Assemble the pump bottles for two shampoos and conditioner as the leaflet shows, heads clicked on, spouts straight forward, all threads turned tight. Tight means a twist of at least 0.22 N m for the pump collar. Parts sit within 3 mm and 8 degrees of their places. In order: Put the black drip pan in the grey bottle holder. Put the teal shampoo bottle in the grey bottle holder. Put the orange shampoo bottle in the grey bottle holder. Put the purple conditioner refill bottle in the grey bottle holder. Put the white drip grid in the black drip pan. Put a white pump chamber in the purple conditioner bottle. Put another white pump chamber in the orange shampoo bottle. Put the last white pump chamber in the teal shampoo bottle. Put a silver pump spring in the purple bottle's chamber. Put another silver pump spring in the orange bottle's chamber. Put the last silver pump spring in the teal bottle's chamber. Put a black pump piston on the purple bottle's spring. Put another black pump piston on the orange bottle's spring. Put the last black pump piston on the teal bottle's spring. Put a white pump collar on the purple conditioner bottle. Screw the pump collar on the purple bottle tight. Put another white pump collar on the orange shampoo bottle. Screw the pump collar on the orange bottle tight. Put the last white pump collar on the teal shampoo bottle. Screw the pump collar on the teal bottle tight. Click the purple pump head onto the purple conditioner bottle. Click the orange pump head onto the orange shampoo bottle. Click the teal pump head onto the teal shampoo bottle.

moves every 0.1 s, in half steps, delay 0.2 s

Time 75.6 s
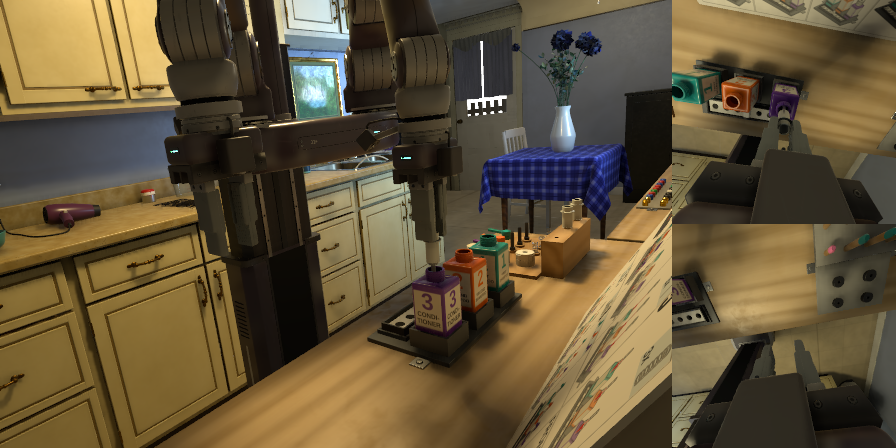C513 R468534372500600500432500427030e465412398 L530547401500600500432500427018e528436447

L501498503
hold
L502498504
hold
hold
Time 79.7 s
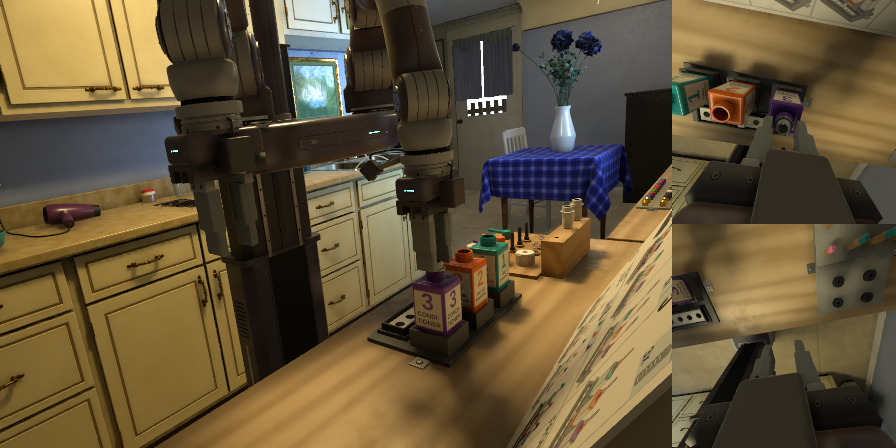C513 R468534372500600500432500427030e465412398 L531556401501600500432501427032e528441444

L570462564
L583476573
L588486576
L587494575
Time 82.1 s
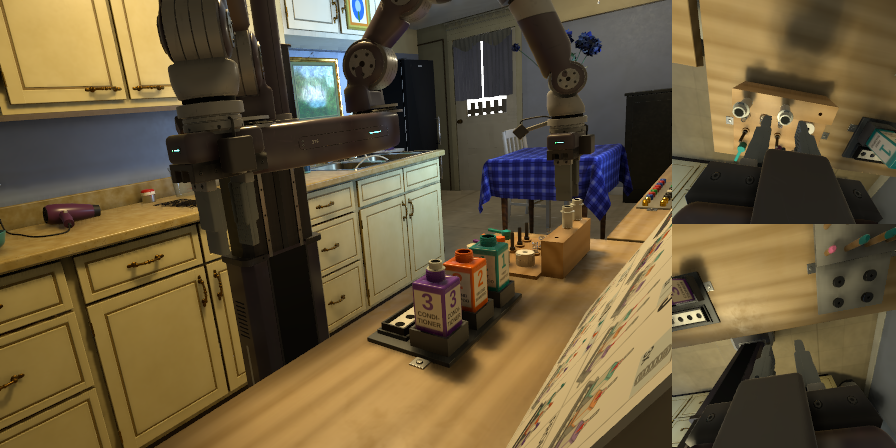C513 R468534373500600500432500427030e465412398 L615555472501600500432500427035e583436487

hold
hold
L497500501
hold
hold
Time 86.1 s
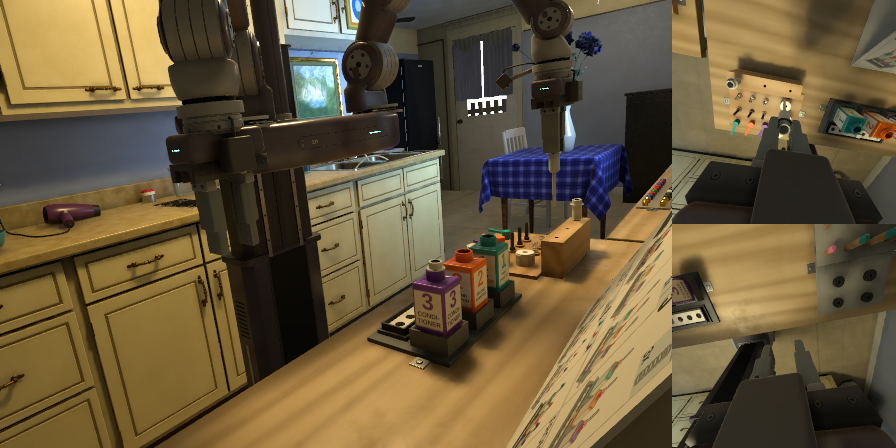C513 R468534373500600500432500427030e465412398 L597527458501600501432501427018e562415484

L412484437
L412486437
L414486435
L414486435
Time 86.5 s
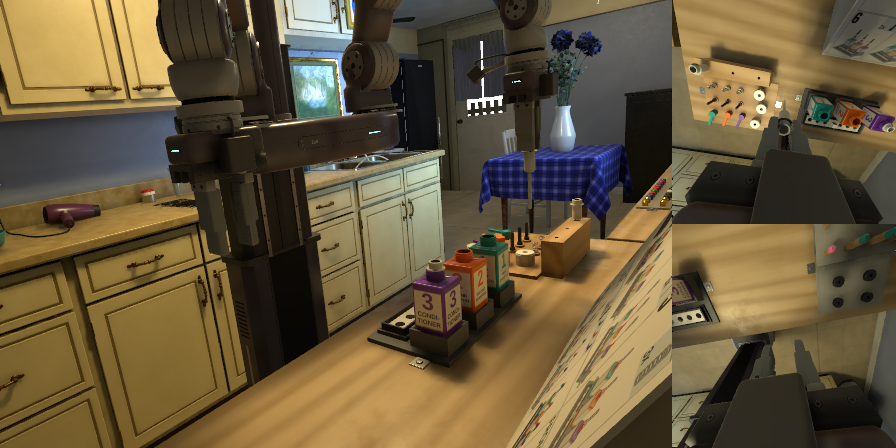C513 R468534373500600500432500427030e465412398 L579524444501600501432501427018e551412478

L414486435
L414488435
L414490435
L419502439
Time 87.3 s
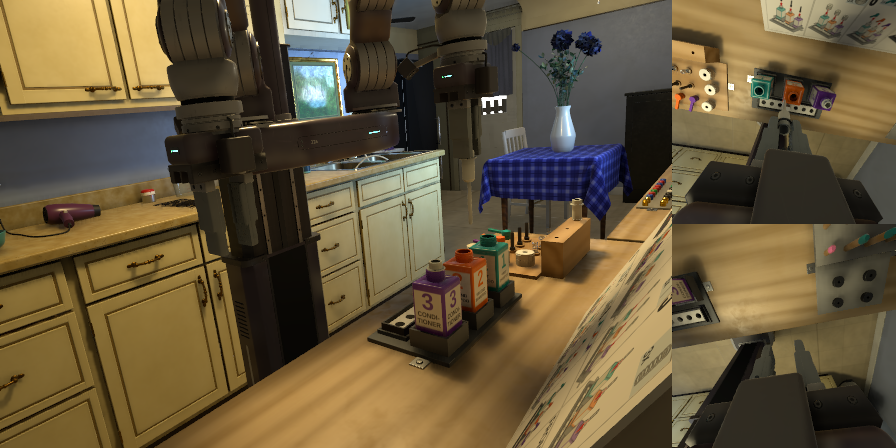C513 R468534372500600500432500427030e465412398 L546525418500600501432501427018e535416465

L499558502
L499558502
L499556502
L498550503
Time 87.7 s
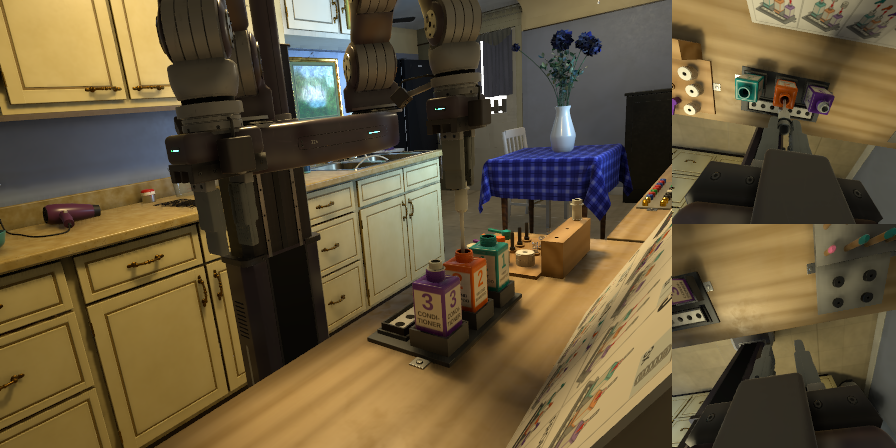C513 R468534373500600500432500427030e465412398 L546537417500600501432500427018e537424458

L499540502
L501522503
hold
hold
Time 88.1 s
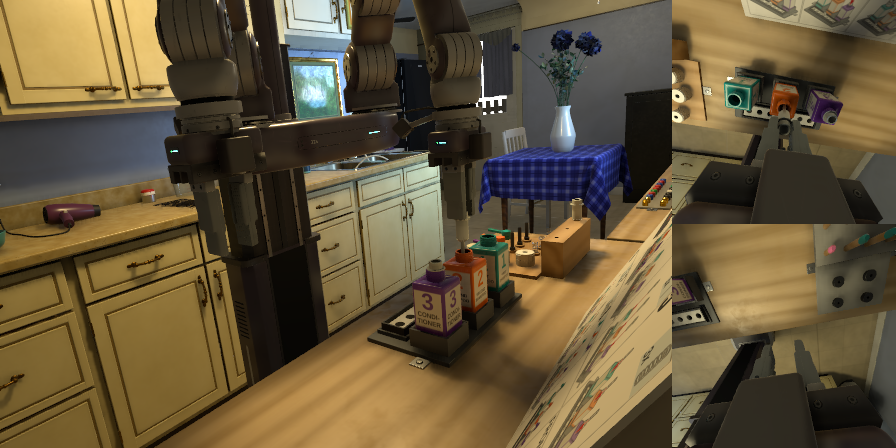C513 R468534372500600500432500427030e465412398 L546546417500600500432500427018e537430454

hold
hold
L499504502
L501508503501500498500
L501510503
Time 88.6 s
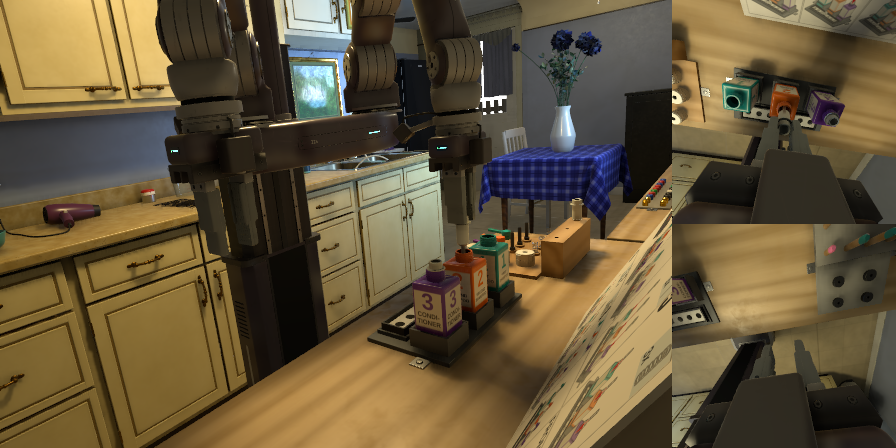C513 R468534373500600500432500427030e465412398 L546546417500600500432500427018e537430454

L501510503499500497500
L501510503
L498510503
L498510503
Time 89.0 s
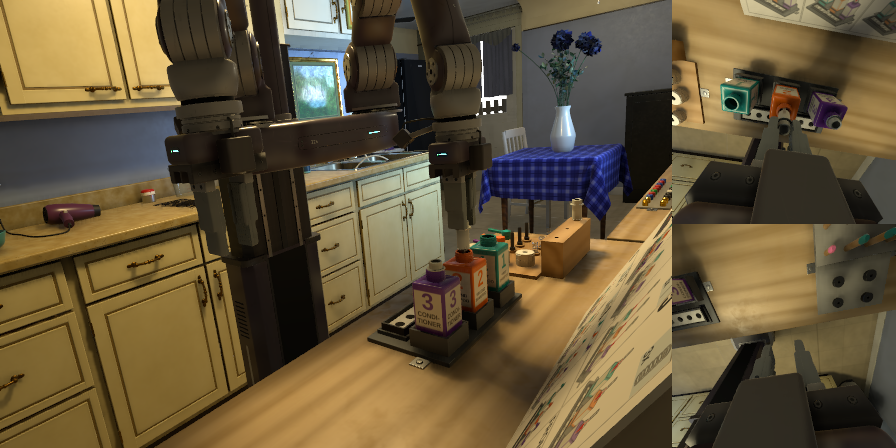C513 R468534372500600500432500427030e465412398 L546549417501600501432501427018e537432453

L501510503
L502508501
L501508503
L501510503
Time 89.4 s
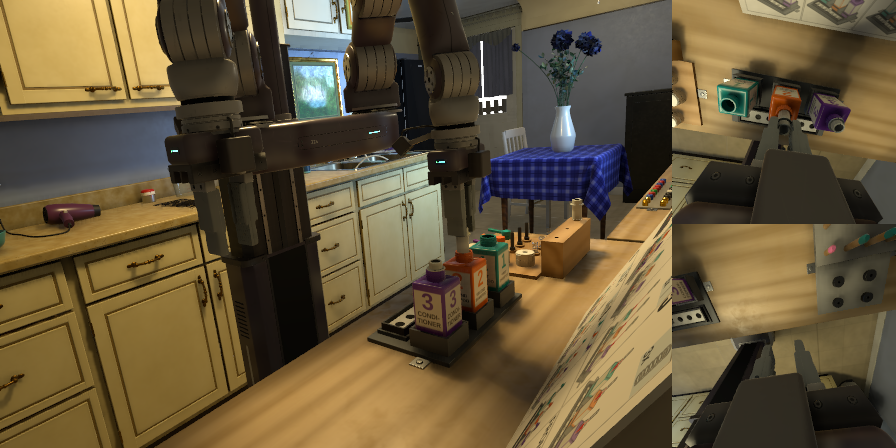C513 R468534373500600500432500427030e465412398 L546552417501600501432502427018e537434452

L501510503
L501510503
L501510503
L501510503
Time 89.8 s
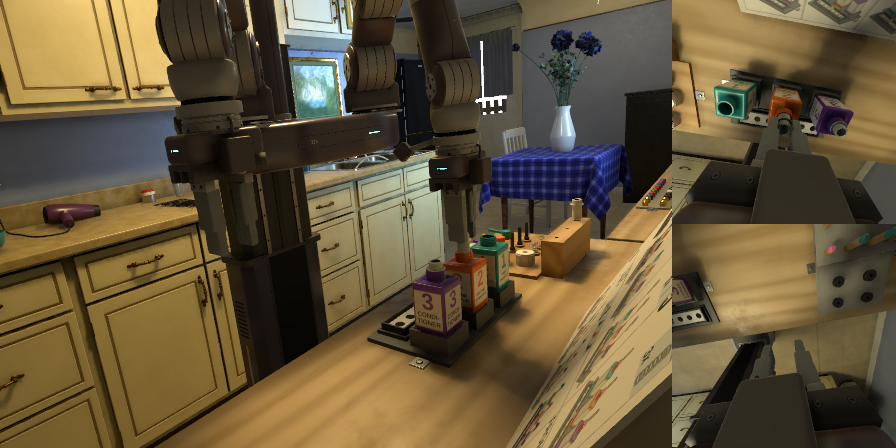C513 R468534373500600500432500427030e465412398 L546554417501600501432502427018e538436451

L499510504
L498510503
L499508502
L501504503
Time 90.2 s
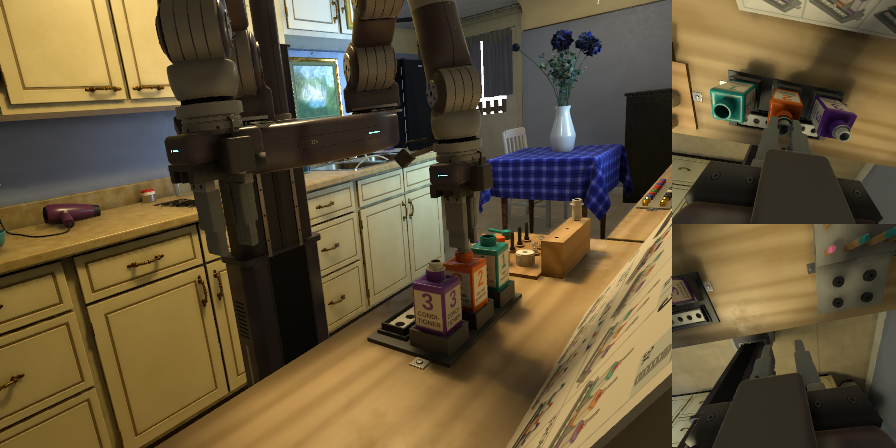C513 R468534373500600500432500427030e465412398 L546557417501600501432502427018e538437450

hold
hold
hold
L501498503500500500514
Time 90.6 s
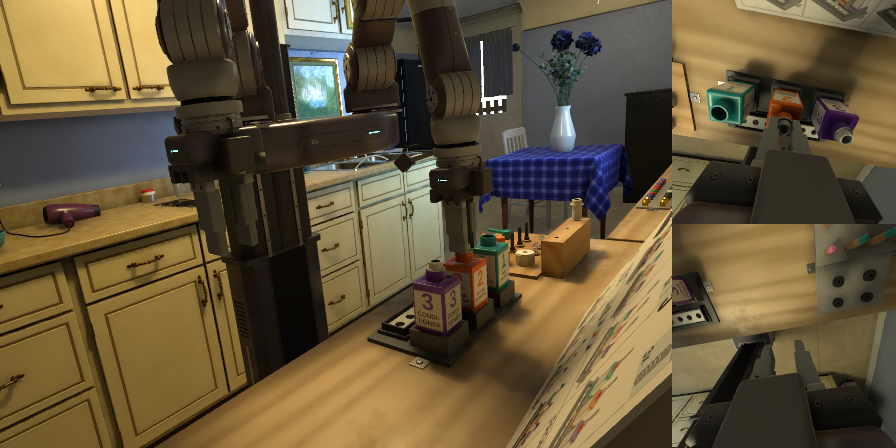C513 R468534373500600500432500427030e465412398 L546558417501600501432501427018e538438449

hold
hold
hold
L502490504
L508474510
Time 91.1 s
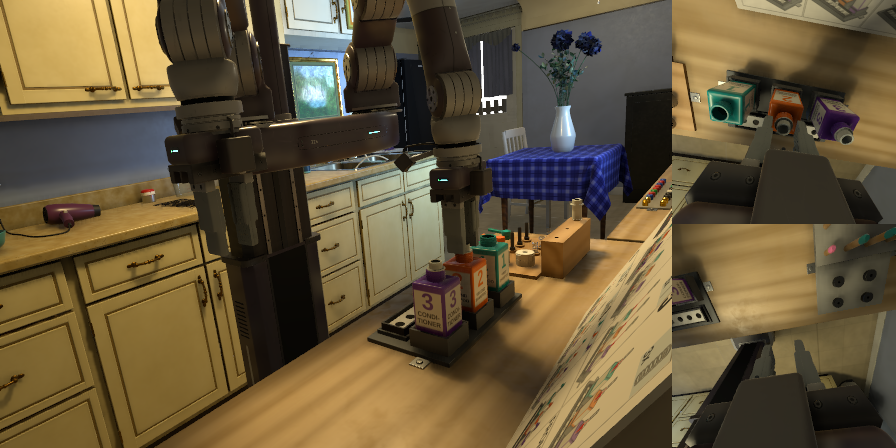C513 R468534372500600500432500427030e465412398 L546558417501600501432502427032e538438449

L526466525
L551470545
L571478562
L580484570
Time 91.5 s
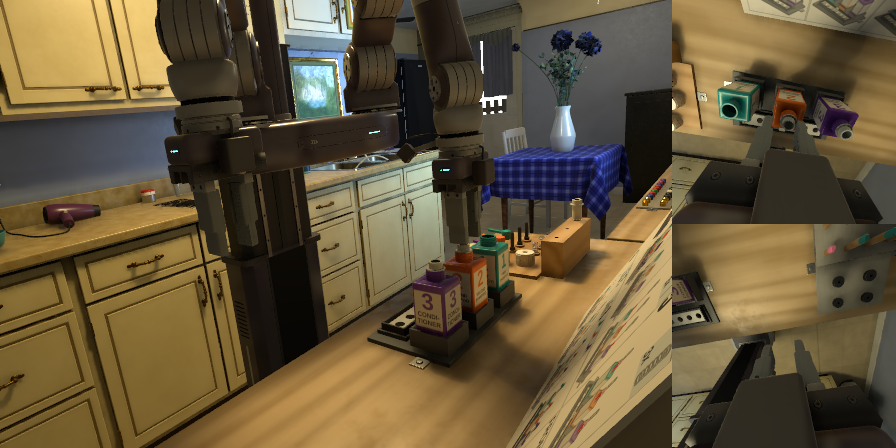C513 R468534372500600500432500427030e465412398 L552552422501600500432501427032e542432454

L583488573
L583492573
L582494571501500498503
L582494571
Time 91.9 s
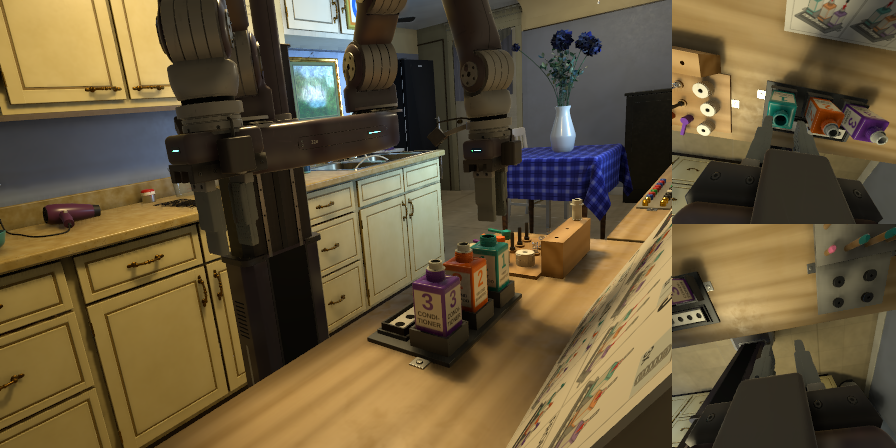C513 R468534373500600500432500427030e465412398 L567549435501600500432500427032e553428463

L583494573
L585496574
L585498574
L583498573
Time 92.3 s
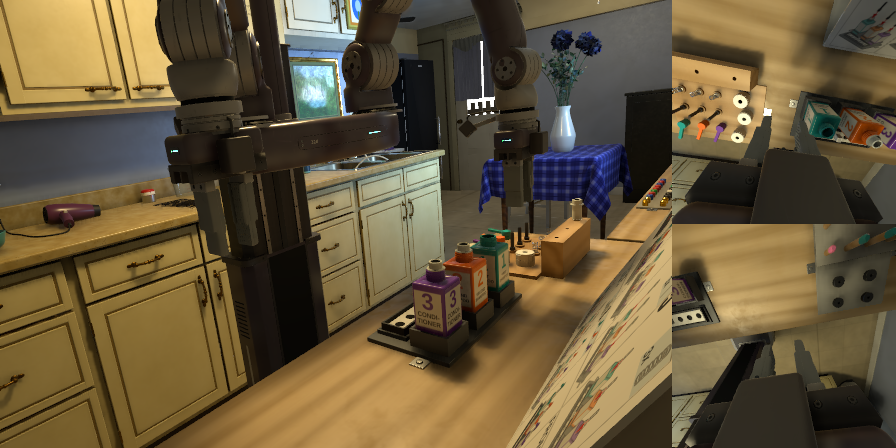C513 R468534373500600500432500427030e464412398 L587548451500600500432500427035e565427473

L583500573
L582500571
L583502573
L585504571
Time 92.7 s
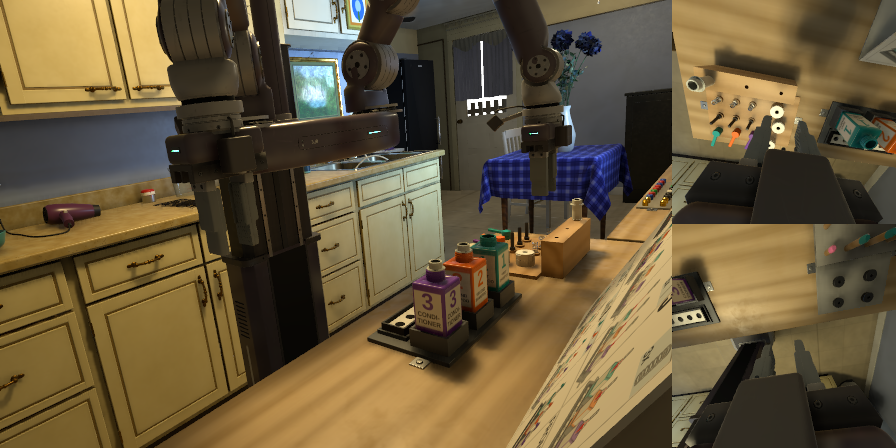C513 R468534373500600500432500427030e464412398 L602548464500600500432500427035e575429483

L580510570
L577514568
L562520555500500500500
L538528533
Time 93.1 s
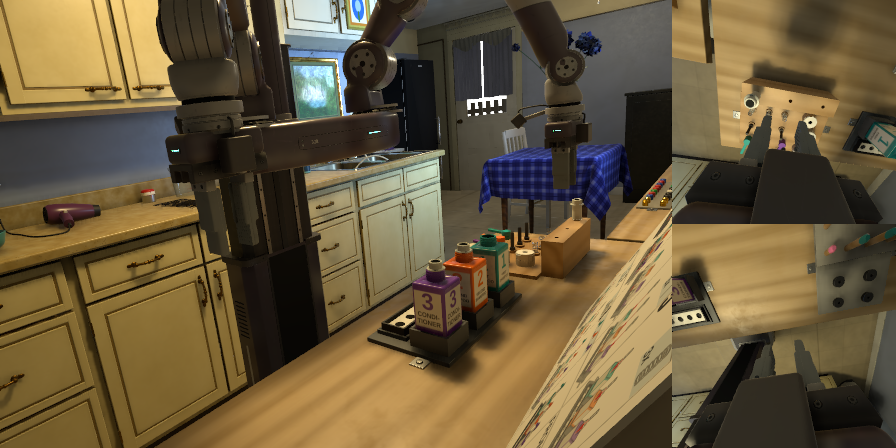C513 R468534373500600500432500427030e465412398 L619550479500600500432500427035e585434493

L517524514
L505512506
hold
hold
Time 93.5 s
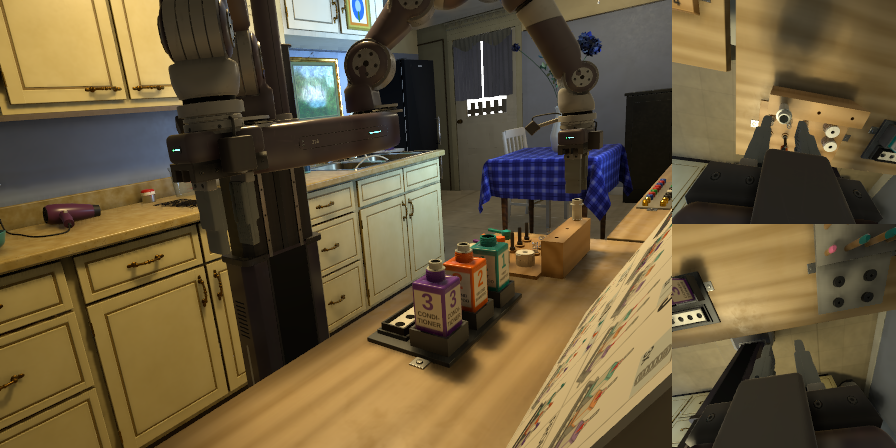C513 R468534373500600500432500427030e465412398 L627555485499600499432499427035e589439496

hold
L498510499
L498520496503498499500
L498524496
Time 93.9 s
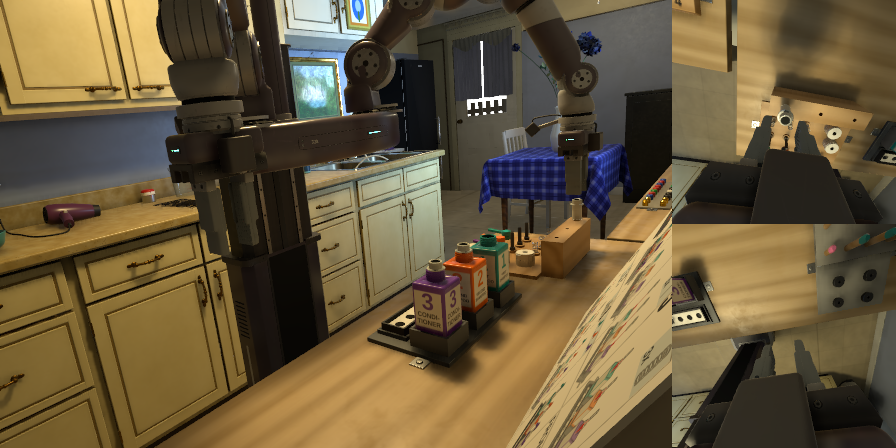C513 R468534373500600500432500427030e465412398 L627556485500600500432500427035e589440495

L498522499500500500500
L497514501
hold
hold
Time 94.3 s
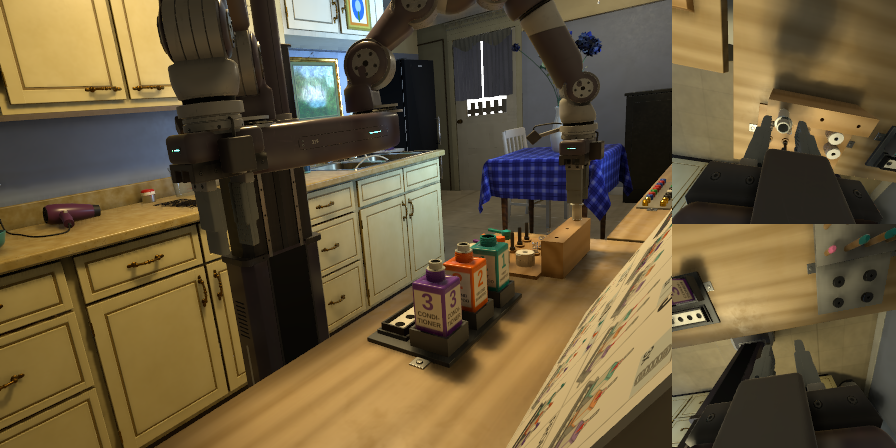C513 R468534373500600500432500427030e465412398 L627561484500600501432500427035e591444494

L499498502500500500479
L499498502
hold
hold
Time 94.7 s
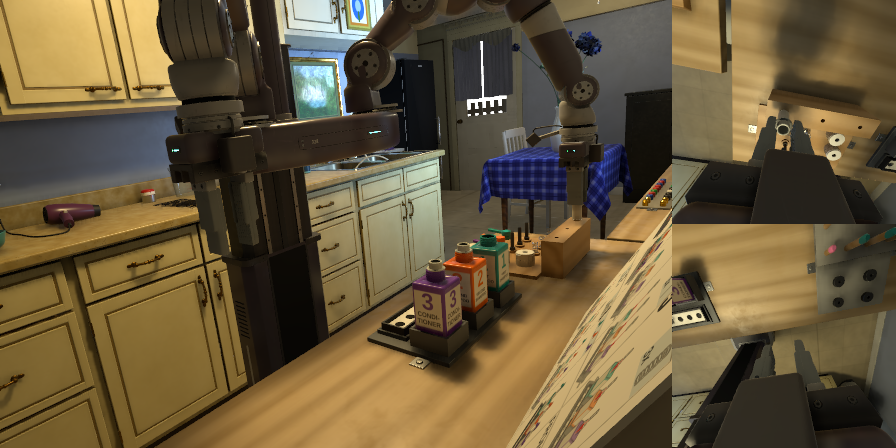C513 R468534373500600500432500427030e465412398 L627561484500600501432500427018e591444494

hold
L499498502500500500495
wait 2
L499478502
L499452502
L496422502
L494406501500500500500
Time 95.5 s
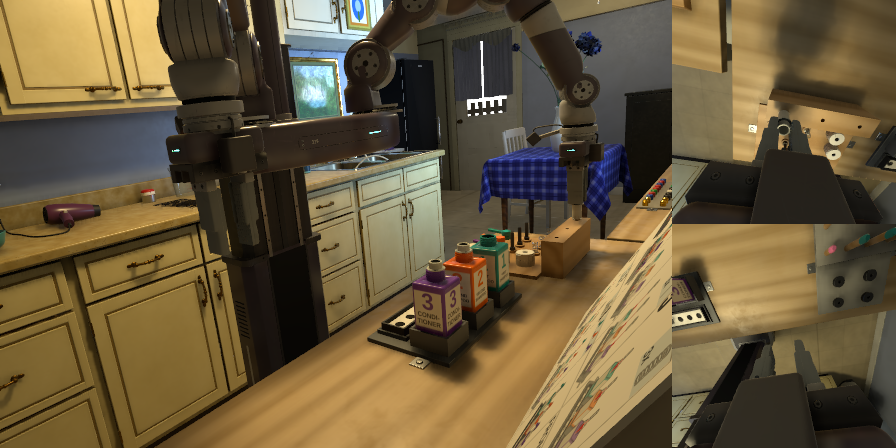C513 R468534373500600500432500427030e465412398 L627556485500600501432500427018e589440495

L493402500
L489410495
L466432476
L440450456
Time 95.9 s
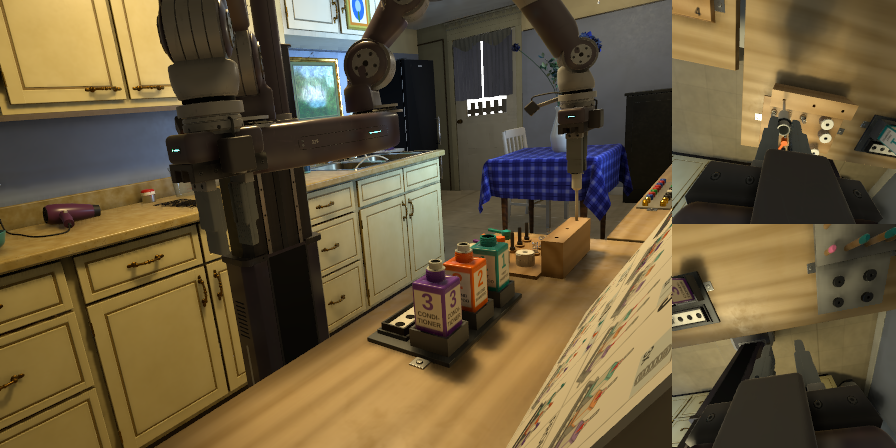C513 R468534373500600500432500427030e465412398 L626539484501600500432501427018e581426497

L423464442
L414472435
L409478434
L408480433
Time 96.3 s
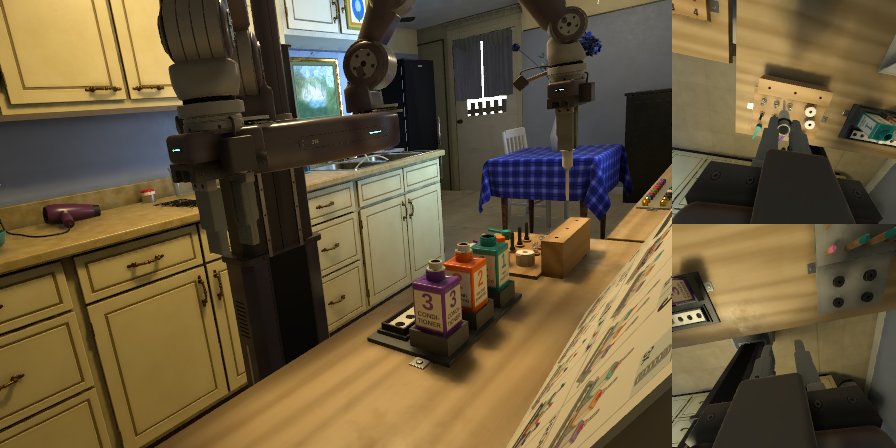C513 R468534373500600500432500427030e465412398 L611528473501600501432502427018e569417491

L410484433
L410486433
L408486433
L409486434
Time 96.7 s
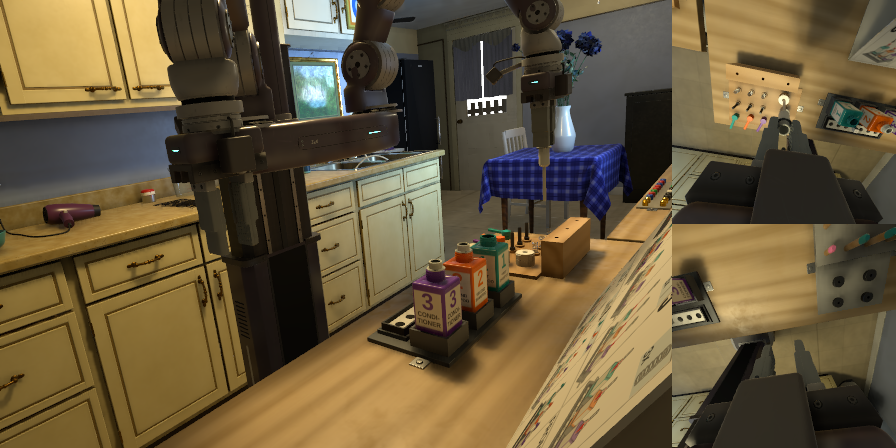C513 R468534373500600500432500427030e465412398 L595525460501600501432502427018e558413485

L409486434
L409486434498500503500
L412496434
L419508439
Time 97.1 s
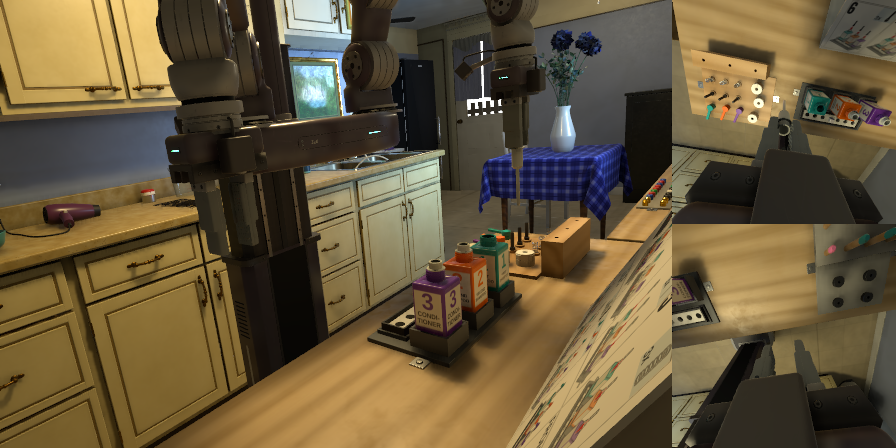C513 R468534373500600500432500427030e465412398 L573522443501600502432502427018e547410480

L443532460
L470552479
L490560493
L499560502
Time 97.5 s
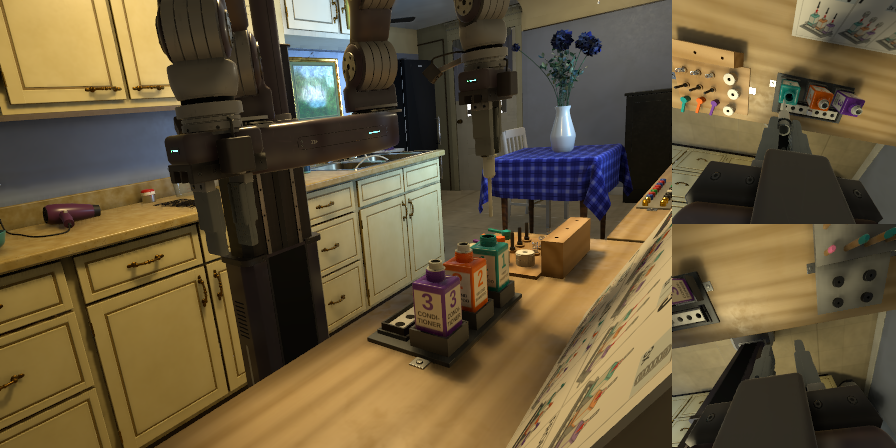C513 R468534372500600500432500427030e465412398 L562526434501600502432502427018e543415471

L501560503
L501558503
L499552502
L501542503
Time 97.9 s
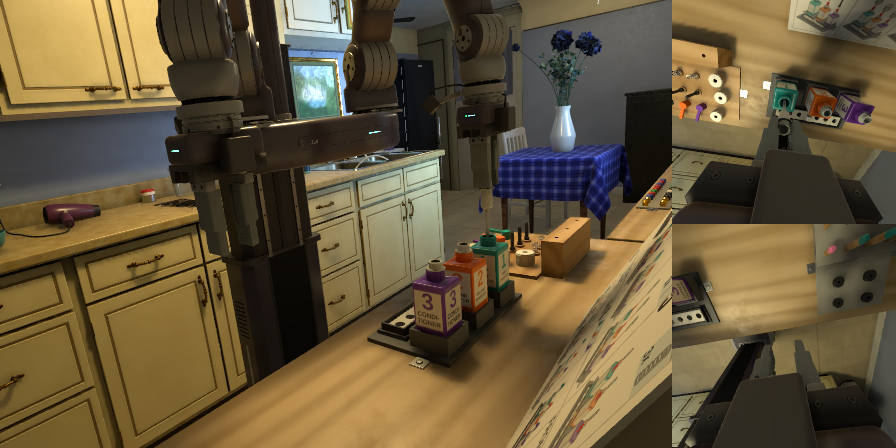C513 R468534373500600500432500427030e465412398 L561540434500600501432501427018e546423465

L501524503
hold
hold
hold
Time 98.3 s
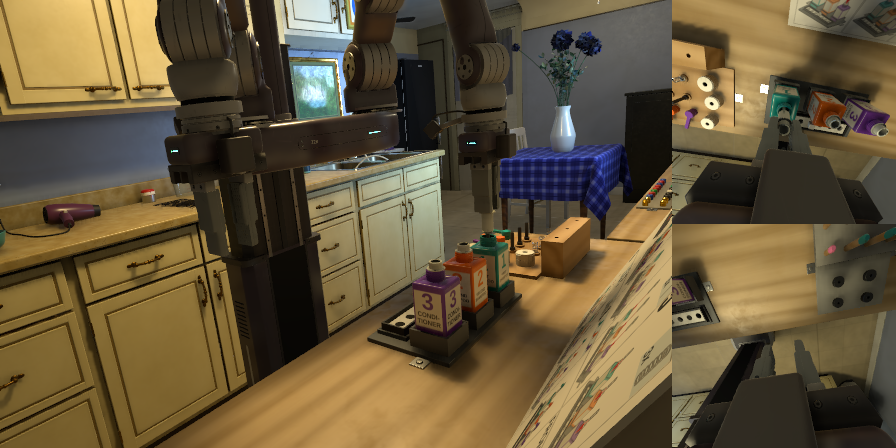C513 R468534372500600500432500427030e465412398 L561547434500600501432501427017e548427462

hold
hold
L501502503
L501506503
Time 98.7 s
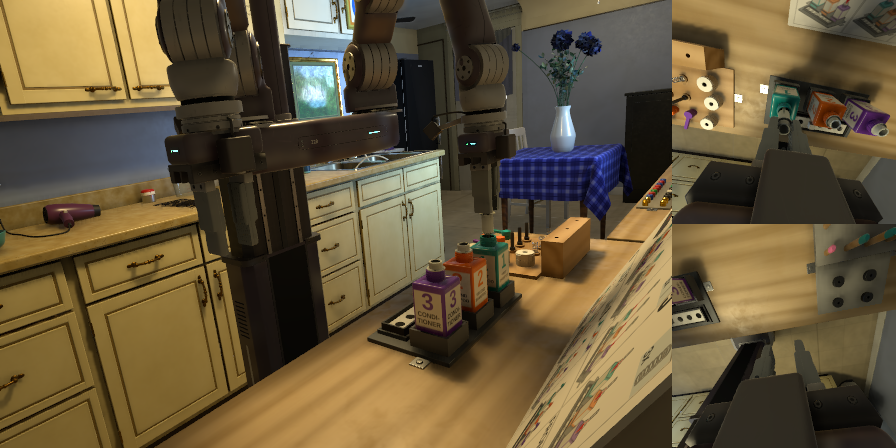C513 R468534373500600500432500427030e465412398 L561547434500600501432501427018e548427462

L501508503
L500508500
L500510500
L501510503
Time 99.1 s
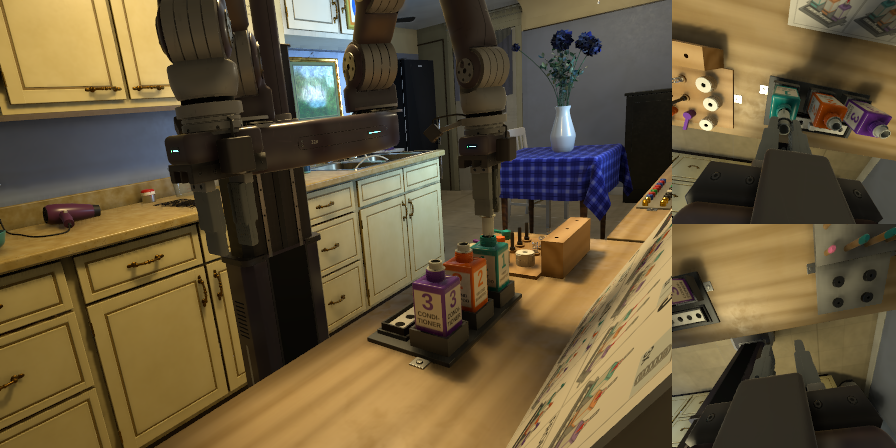C513 R468534373500600500432500427030e465412398 L561549434500600501432501427018e548428461

L501508503
L501508503
L501510503
L499510504
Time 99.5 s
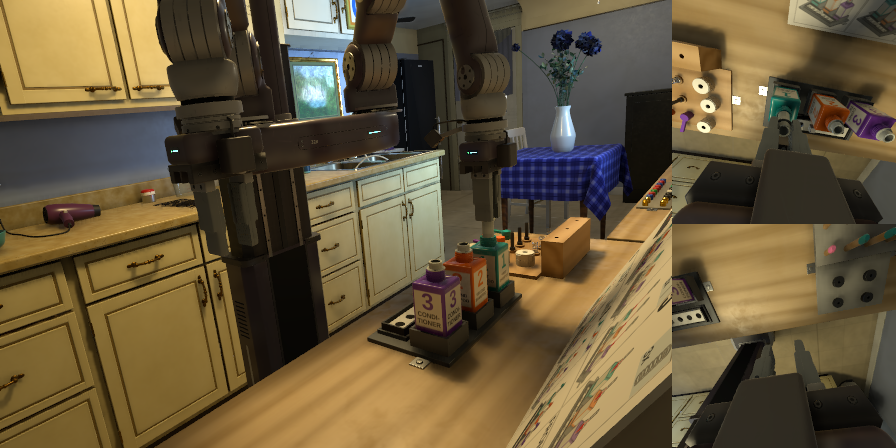C513 R468534373500600500432500427030e465412398 L561551433500600501432501427018e549430460

L499510504
L501510503
L501508503
L499508502
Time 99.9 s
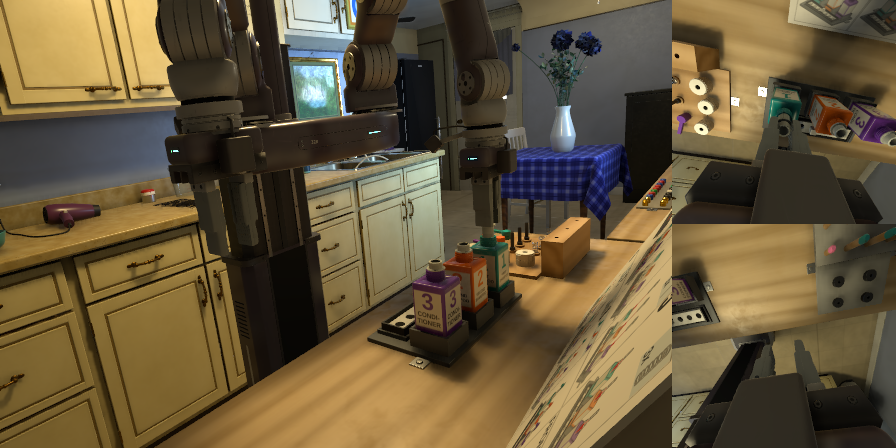C513 R468534373500600500432500427030e465412398 L561554434500600501432501427018e549432459

L499510502
L501510503
L501508503
L501508503
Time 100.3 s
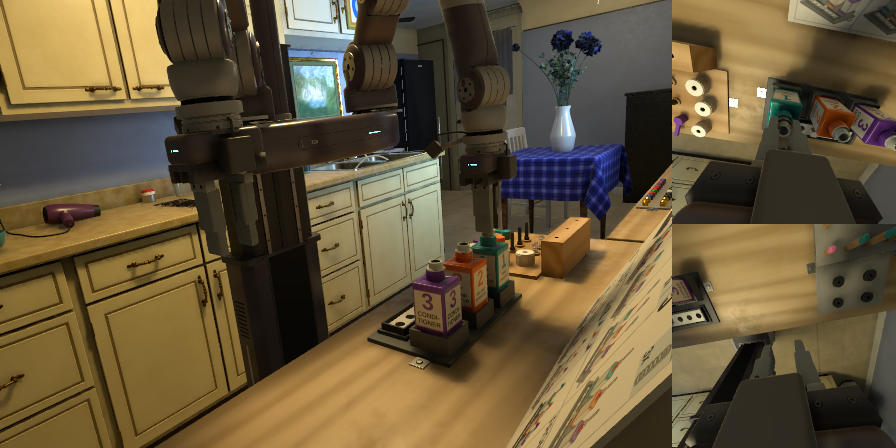C513 R468534373500600500432500427030e465412398 L561556433500600501432501427018e550434458

L501508503
hold
L501498503
hold
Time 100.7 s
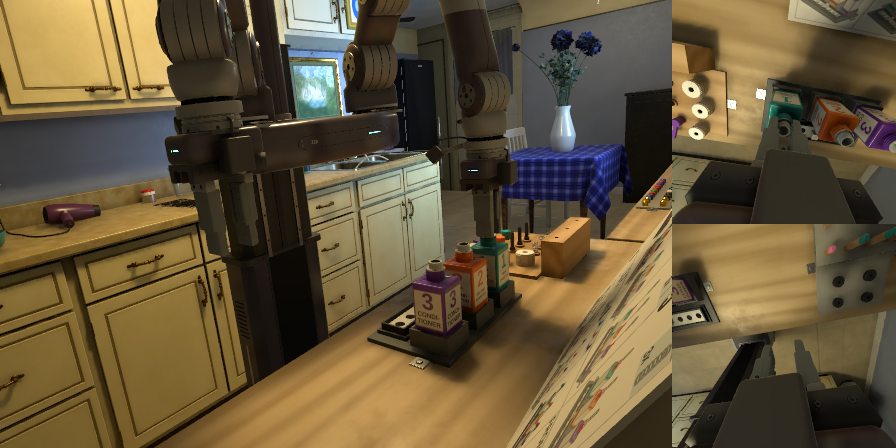C513 R468534373500600500432500427030e465412398 L561558433500600501432501427018e550435457

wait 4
L499498502500500500514
hold
hold
hold
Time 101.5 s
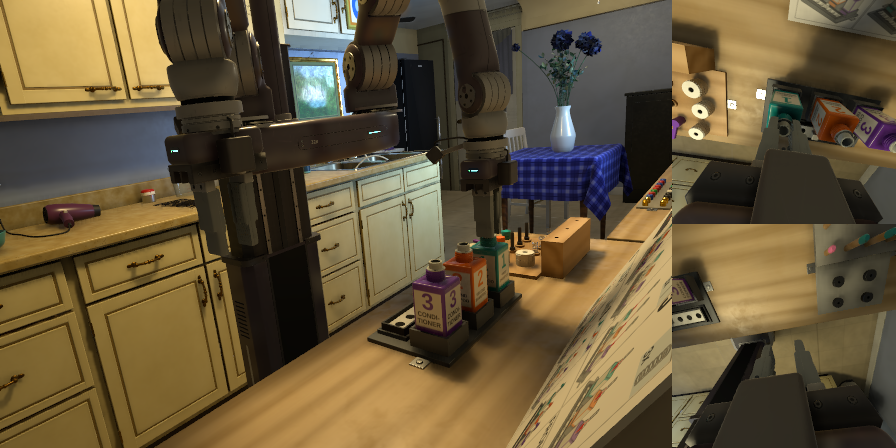C513 R468534373500600500432500427030e465412398 L561558433500600501432501427018e550435457

hold
hold
hold
L503486507
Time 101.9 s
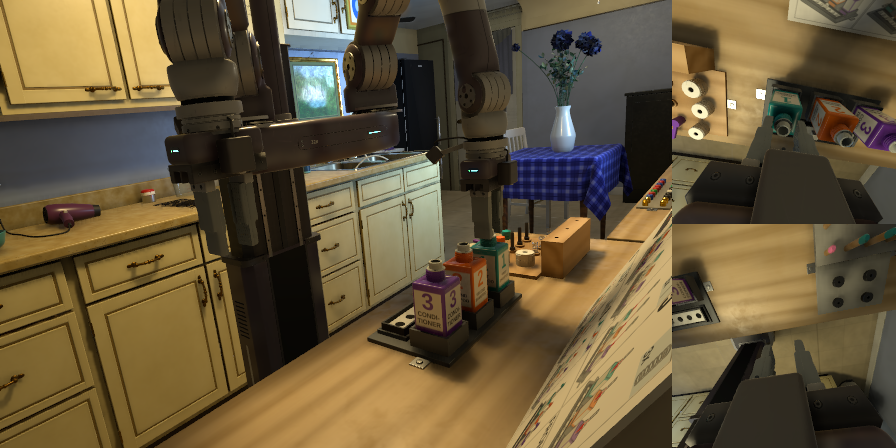C513 R468534373500600500432500427030e465412398 L561558433500600501432501427032e550435457

L505468511
L523466530
L546476556
L561496574
